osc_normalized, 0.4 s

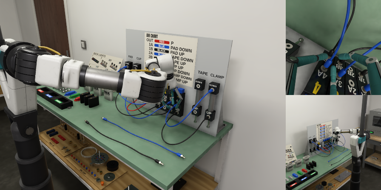R 707 -293 138, 34 2 -94, -5 100 0, 30, tips 0 -23 200, 18 11 199, -18 10 199. Base. Camera -223 -933 668, 67 63 -38, 69 -72 1

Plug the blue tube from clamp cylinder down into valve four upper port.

[-0.029, -0.009, -0.004, -0.005, 0.085, -0.029, 0.80, 0.000, 0.038, 0.001, -0.039, -0.024, 0.005, 0.040, -0.021, 0.006, 0.000, 0.000, 0.000]
